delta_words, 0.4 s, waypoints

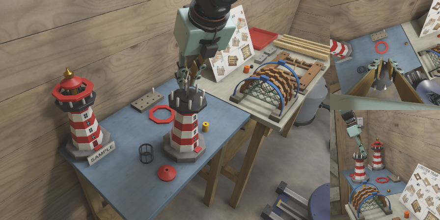R 68 400 629, -12 92 37, 95 0 31, 22. Camera 664, 0 64 77, 100 0 0

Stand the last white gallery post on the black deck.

R left 4 up 15 away 10 ccw 1
